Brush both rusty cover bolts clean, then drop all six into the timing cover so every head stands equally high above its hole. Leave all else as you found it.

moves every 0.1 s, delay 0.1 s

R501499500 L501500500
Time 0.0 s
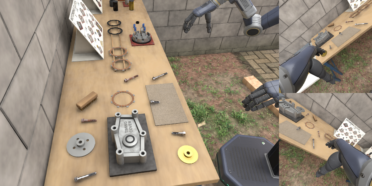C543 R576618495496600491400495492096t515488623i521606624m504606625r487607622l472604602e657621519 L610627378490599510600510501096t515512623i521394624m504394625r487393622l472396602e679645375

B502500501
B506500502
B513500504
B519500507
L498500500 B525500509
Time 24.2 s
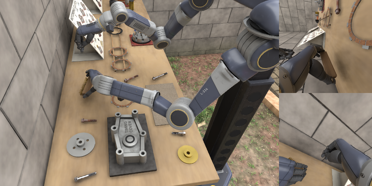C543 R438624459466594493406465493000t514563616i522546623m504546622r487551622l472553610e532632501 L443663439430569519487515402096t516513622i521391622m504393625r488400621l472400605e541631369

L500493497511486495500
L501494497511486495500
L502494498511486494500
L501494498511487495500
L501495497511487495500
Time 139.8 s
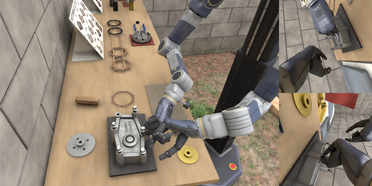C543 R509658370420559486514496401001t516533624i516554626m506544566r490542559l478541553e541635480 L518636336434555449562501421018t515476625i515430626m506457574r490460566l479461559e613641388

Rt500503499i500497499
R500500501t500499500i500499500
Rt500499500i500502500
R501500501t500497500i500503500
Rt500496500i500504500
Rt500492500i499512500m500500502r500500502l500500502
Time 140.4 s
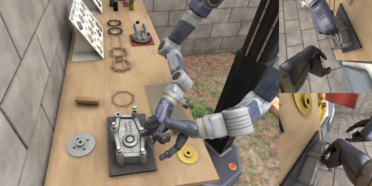C543 R509658370420559486514496401004t516531624i516556626m506544566r490542559l478541553e541635480 L518636336434555449562501421018t515476625i515430626m506457574r490460566l479461559e613641388

Rt500491500i499513499m500498504r500498503
Rt499495500m500499504r500498504
Rt499499500m500499504r500498503l500500502
Rm500499503r500500502
Rm500500502r500500502
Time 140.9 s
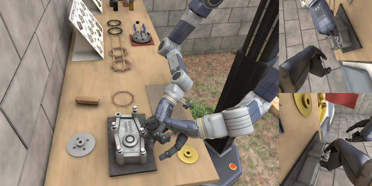C543 R509658370420559486514496401017t515524624i515569625m507543571r490539563l478540556e541636480 L518636336434555449562501421018t515476625i515430626m506457574r490460566l479461559e613641388

R500500501m500500502l500500502
R502497501r500500502
R504490501m500501502
R505479503499500499500r500501501
R505468506498501498500l501499501
R500460510496503495500e489494500
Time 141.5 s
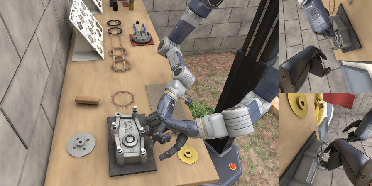C543 R511652371421560485514494401017t515524624i515570625m507543574r490540566l478540558e540635480 L518636336434555449562501421018t515476625i515430626m506457574r490460566l479461559e613641388

R491456515493506491500e487493503
R484455518492507489500l500499501
R483455519491507488500
R484456518491507489500
R485458518492507489500
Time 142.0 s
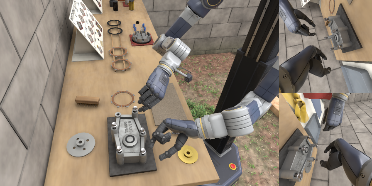C543 R505629379432571484501479402017t515524624i515570625m507544574r490540566l478539560e535632482 L518636336434555449562501421018t515476625i515430626m506457574r490460566l479461559e613641388

R487466515493505491500
R491477510495503494500
R496487506498502497500
R499495502
hold
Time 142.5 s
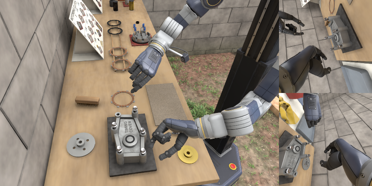C543 R500615385440578482491471405017t515524624i515570625m507544574r490540566l478539560e529628482 L518636336434555449562501421018t515476625i515430626m506457574r490460566l479461559e613641388

R501499500
hold
Rt500499500i500502501m500500501
Rt500492501i500510502m499499510r500500503l501500501
Rt500479502i502521502m498512533r499501525l502498514
Rt500472500i503529499m497542547r497526551l499510538
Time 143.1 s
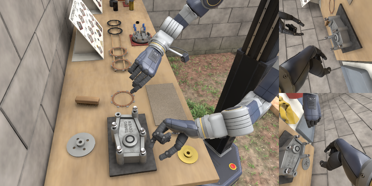C543 R499615385440578482491471405024t515520625i515576627m506542580r490540568l479539560e529628481 L518636336434555449562501421018t515476625i515430626m506457574r490460566l479461559e613641388

Rt500472498i502525497m498556540r497553552l494540547
Rt500482497i504516497m499546519r498565530l491561530
Rm500524503r500539507l494552508
Rt500497499m500513499r501517498l499528495
Rr500507498l500512495
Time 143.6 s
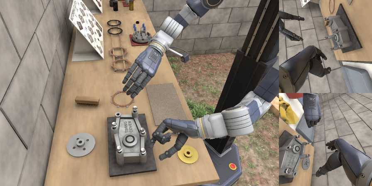C543 R499615385440578482491471405096t515489623i520605624m504600626r487600623l471596607e529628481 L518636336434555449562501421018t515476625i515430626m506457574r490460566l479461559e613641388

R500500501t500503501i500497501m500496500r500500499l501499501 L501500501500499500500
R496503504500500499500t500511501i500488501m500488500r500489500l500490504 L502501503502497500500
R491506509500499497500t500516501i500488501r500488500l500491504e500500510 L504502506505494501500
R481512516501498493500i500490499m500488500r500488500l500493503e500500517 L506503509508491502500
R472518521501497491500t500510500i500491499m500495500r500496500l500495501e501500521 L507504512510488503500
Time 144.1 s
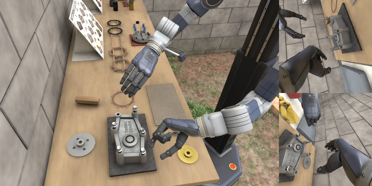C543 R496618387443580482491472404077t515501625i521593626m504594625r488593622l472592608e529628484 L519637338437558448567506426018t515476625i515430626m506457574r490460566l479461559e614641389

R467521525501497490500i500496500m500495500r500495500 L507506513511486503500
R465522526501497489500t500503500i500499500m501500500r500496500 L508506513511486503500
R465522526501497489500t500506500i500499500m500498500 L508505513511486503500
R465523526502496489500t500501500i500498500m500497500 L508505512511486503500
R465523526502496489500t500502500m500498500 L508505512511486504500
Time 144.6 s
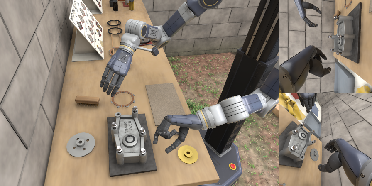C543 R478630401461590481492476403063t515510625i521587625m504588625r488586622l472588609e530627494 L523640344448566446583524449018t515476625i515430626m506457574r490460566l479461559e625645396

R465523526502497489500t500498500m500498500 L508506512512486504500
R465523526502497489500 L508506513512486503500
R465523525501496489500 L508505513512486503500
R465523525501496489500 L508506512512486503500
R466523525502497490500 L509506511511486503500
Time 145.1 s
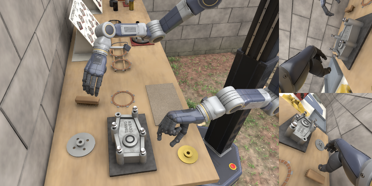C543 R458644415483597482494481402062t515509625i520586625m504585625r488586622l472588609e523621497 L527644351458575449590537479018t515476625i515430626m506457574r490460566l479461559e635645399

R469521523502497491500 L508505510511487503500
R473519520502498492500 L507504510510488503500
R481518515501499494500 L508505510510488502500
R491517508501499496500 L508506510511487503500
R498512503 L509506511512486503500
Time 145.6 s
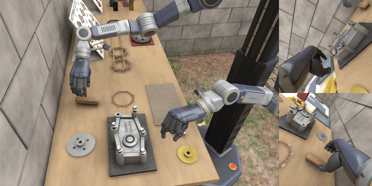C543 R444656425499599484496484401062t515509625i520586625m504585625r488586622l472588609e513609489 L531647357465582455590543509018t515476625i515430626m506457574r490460566l479461559e642645399

R501505500 L509505511512486503500
L509505511512486503500
L509506512512486503500
L508507511512486503500
L508506511512486503500
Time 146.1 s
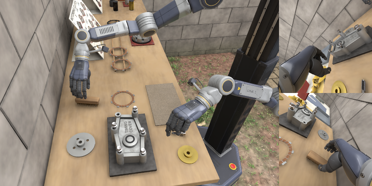C543 R443658425500599485496485401062t515509625i520586625m504585625r488586622l472588609e512607487 L536651365471590467578542545018t515476625i515430626m506457574r490460566l479461559e645645398

L509506511512486503500
L509506511511486503500
L509506511511486502500
L509506511512486502500
L509507511512486503500
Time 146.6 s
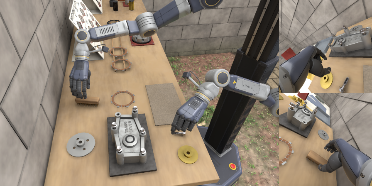C543 R443658425500599485496485401062t515509625i520586625m504585625r488586622l472588609e512607487 L540655371473594480560533573018t515476625i515430626m506457574r490460566l479461559e644645397

R502499500 L509507511512486503500
L509506511512486503500
L509506511512486503500
L509506511511486503500
L509506511511486502500
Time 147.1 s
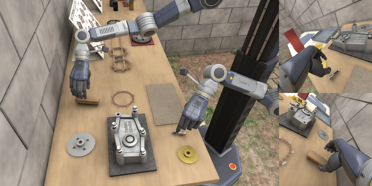C543 R443658425500599485496485401062t515509625i520586625m504585625r488586622l472588609e512607487 L544659378471595492538519590018t515476625i515430626m506457574r490460566l479461559e642645397

L509508510512486502500
L509512510512487503500
L508515508510489502500
L505518504506493501500
L503515501503496501500
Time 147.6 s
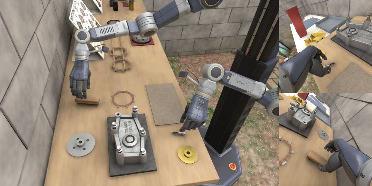C543 R443658425500599485496485401062t515509625i520586625m504585625r488586622l472588609e512607487 L547665383467594504515501599018t515476625i515430626m506457574r490460566l479461559e642645397

L502507499
L501501499
hold
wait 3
R502498499
hold
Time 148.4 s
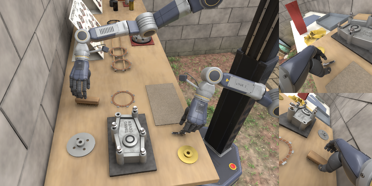C543 R443658425500599485496485401062t515509625i520586625m504585625r488586622l472588609e512607487 L548668383466594504513500599018t515476625i515430626m506457574r490460566l479461559e643645397

hold
hold
R502506500500502500500 L501503499
R501513499500504500500 L501507497
R501519499500504500500 L501511496
R501521499500503501500 L500514496
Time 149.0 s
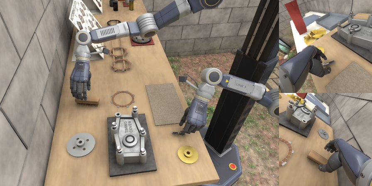C543 R443661425499599485493485401062t515509625i520586625m504585625r488586622l472588609e513609487 L548670383466594504513500599018t515476625i515430626m506457574r490460566l479461559e643645397

R501518499 L501512497
R502514500 L502508498
R502507500500500500500
L501502500
hold
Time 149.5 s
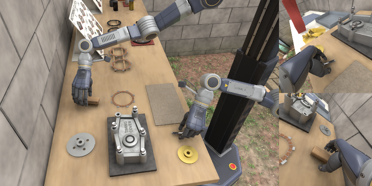C543 R443670425499599485491485402062t515509625i520586625m504585625r488586622l472588609e514610484 L547675381466594505513500599018t515476625i515430626m506457574r490460566l479461559e645645396

Lt500499500
R501499500t500503500i501496500m500496500r500496500l500494500 Lt500495500i500505500
Rt500504500i501495500m500495500r500495500l500493500 L501501500t500494500i500506500
Rt500504500i500495500m500495500r500495500l500494500 Li500507500
Rt500504500i500495500m500495500r500495500l500494500 Lt500493500i500507500
Rt500504500i500495500m500495500r500495500l500493500 Li500507500
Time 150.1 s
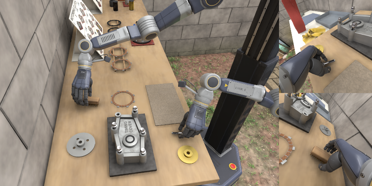C543 R443670425499599485491485402054t515512625i521581625m504581625r488581622l472581609e514610484 L547675382466594505513500599012t516473625i515435626m506457574r490460566l479461559e645645397

Rt500504500i500495500m500495500r500495500 Lt499494499i500507499
Rt500504500i500495500m500495500r500495500l500494500 Lt499492499i501507499
Rt500504500i500495500m500495500r500495500l500494500 Li501506500
Rt500505500i500495500m500495500r500495500l500494500
Rt500505500i500495500m500495500r500495500l501494500 Lt499497499i500503499
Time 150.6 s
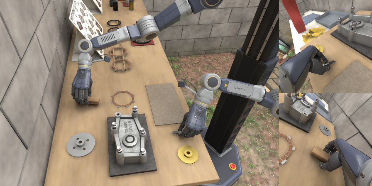C543 R443670425499599485491485402041t515517625i521574625m504573625r488574622l472572609e514610484 L547675382466594505513500599001t516467625i516444626m506457574r490460566l479461559e645645397

Rt500505500i500495500m500495500r500495500l501495500 Lt500493497i501507496m500500498r500500498l500500499
Rt500505500i500495500m500495500r500495500l500495500 Lt500489496i502511495m500500497r500500497l500500497
Rt500505500i500495500m500495500r500495500l500496500 Lt500488496m500500497
R502498500500501500500t500501500i500497500m500499500r500495500l500496500 L502499500m500500497r500500497
R501495500500504500500t500506499i500498499m500499499r500499500l500500501e502502508 L502492500500501500500m500500497r500500497l501499498
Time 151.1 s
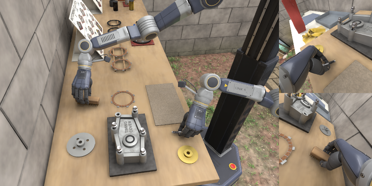C543 R443670425499599485491485402030t515522625i521567626m504567626r488567622l472563609e514610484 L547675381466594505513500599000t516466624i516446625m506457572r490460564l479461557e645645396

R501491500500508500500t500511498i500497499m500499499r500499499l500501500 L501483498499502500500t500491498i501509497m500500497l501499498
R502485501500512500500t501515497i500495499m500497499r500498499 L500473491497505500500t502494499i501505498m500500497r500500497l501499498
R503482502500516500500t500513497i500494499r500498499 L500468482495508501500t502496499i501504498m500500497l500500498
R503482501500518500500t500513497i499492498m500495499r500499500l500499500 L500470474493512501500t502495499m500499498r500499498l500499499
R502485500500518500500i499491498 L501474468492515501500
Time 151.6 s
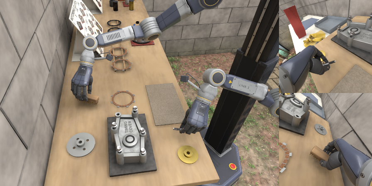C543 R443665425496599486473485405028t516524625i521567626m504567625r487566622l472563609e518615492 L547664377466594503520504598000t515466624i516445625m506456567r490460560l479460554e644645397

R502488499500518500500 L500477465492515501500r499498500
R502492499500518500500i500492498r500498499 L499477465491515501500i500505499
R501496499500518500500 L500477466491515502500t501493498i501506498r499499500
R501499500500518500500 L500476466491515502500t501492498i501508498m500500499r500499499l500500499
R502500500500518500500e506505501 L500476466491516501500t501491497i502509497m500500498r500499498l500500498
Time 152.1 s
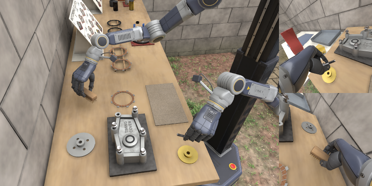C543 R443660425492599488442485420027t516524625i521567626m504566626r487566621l472562609e524621497 L547651359465594498547519586001t516466625i516445625m506456566r490458559l479459554e645645399

R502500499500518500500 L500477466491516501500t501490497i501510497r500499497
R501501499500518500500r501500500 L500477465491515501500t501489496i501511496m500500498
R501501499500518499500 L500477466491515501500e465500497
R501501499500518499500 L500477466491516501500m500499499
R502500499500518500500 L500477467491516502500
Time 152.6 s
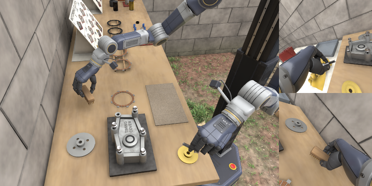C543 R443660425489599491418486444027t516524625i521567626m504566626r488566621l472562609e528625496 L546638339463593494569532565000t516465624i516445625m507455564r490457557l478459551e632645399

R502501500501519500500 L501477465491515502500
R501500499500518500500 L500477466491515501500
R501501498500518500500 L500477466491515501500
R501501499501518500500 L500478468491515501500
R501500500500518500500 L501482475493512501500
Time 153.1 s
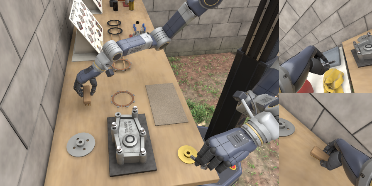C543 R443661425487599496404487476027t516524625i521567626m504566626r488566621l472562609e529627490 L545626320458590490583542536000t516465624i516445625m507455563r490457557l478459551e611640387

R501500500500518500500e494496487 L501488484495508501500
R501501500500518500500 L502494492
R501501500500518500500 Lt502491498i502509497m500500499l500499499
R501502500500518500500 Lt501495499i501506498
R501505500501518500500 L500499501t501496499i500504498m500501501r500500501l500500501
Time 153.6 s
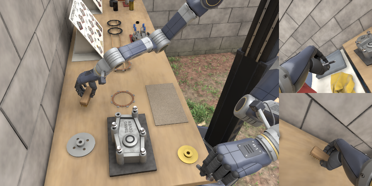C543 R443662424487599500401487510027t515524625i521567626m504566626r488566621l472562609e527626482 L545620312456589489586545521001t516466624i516445625m507455563r490457557l478458551e604635377

R501507500501518500500 Li500504498m500501503r500501502l501501502
R501508500500518500500
R501510500500518499500 Lm500501502r500501502l501501502
R500510500500517499500
R501508500500514500500
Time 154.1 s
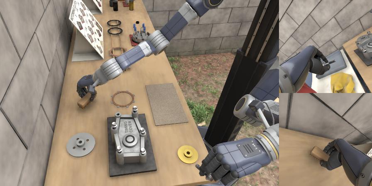C543 R443667424489599505411488543027t515524625i521567626m504566626r488566621l472562609e525622471 L545620312456589489586545522001t516466624i516445625m507456566r490458558l479459553e604635377

R502506501500510500500
R501502501500505500500
R501501501
hold
hold
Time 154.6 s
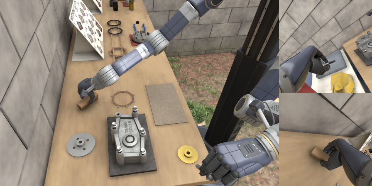C543 R443670424490599507419488557027t515524625i521567626m504566626r488567622l472562609e523618465 L545620312456589489586546522001t516466624i516445625m507456566r490459559l479459554e604635377

hold
hold
L500499502
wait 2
Rr499500500
hold
Rt500510498i500495499m500497499 L500500502500500499500
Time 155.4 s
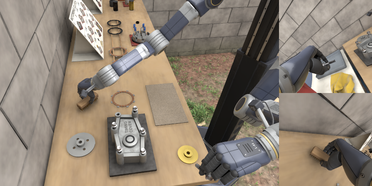C543 R443670424490599507419488557027t515524625i521567626m504566626r488567622l472562609e523618465 L545620312456589489586546522001t516466624i516445625m507456566r490459559l479459554e604635377

R502500501t500503500i500498500m500499500 L496501507498501499500
Rt500499500i500501500m500501500r501500500l500501500 L490503515495501498500
R501500501t500498500i500502500m500502500r501502500l500503500 L482506527491500496500
R501499501t500497500i500503500m500503500r501504500l500504500 L475509538488500495500
Rt500496500i500504500m500504500r500505500l500505500 L471511544486501494500
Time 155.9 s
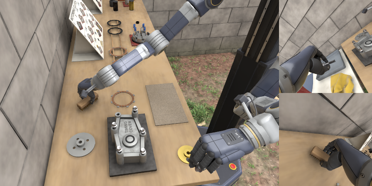C543 R443670424490599507419488557032t515522625i521569626m504569626r488569622l472565609e523618465 L537623322461590478589542516001t516466624i516445625m507456566r490459559l479459554e608639385

R501496501t500490500i500511500m500512500r500511500l500517500 L470511545485501493500
R501490501t500487499i500515499m500514499r500512500l500519501 L469511544485501494500
R501483501m500513499r500512500 L469512544485501494500
R502475507500497501500t500494500r499508500l501506500 L470513544485501494500
R503471517500493502500i500502500l501504499e500508525 L470512544485501494500
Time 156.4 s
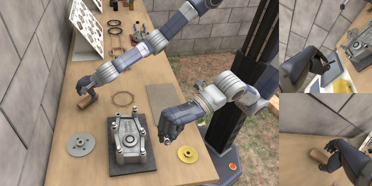C543 R443663425489599507418487555061t515508624i521585625m504585625r488584622l472585610e523619468 L520630345472584454594533503001t516466624i516445625m507456566r490459559l479459554e613642395

R502478530500489503500e506515538 L470512544486501494500
R502489540499485503500e516521545 L470511545485501494500
R502494544499484504500e523523545 L470512544485501494500
R502494543500484504500 L470512543485501494500
R502494543500483504500 L470512542485501493500
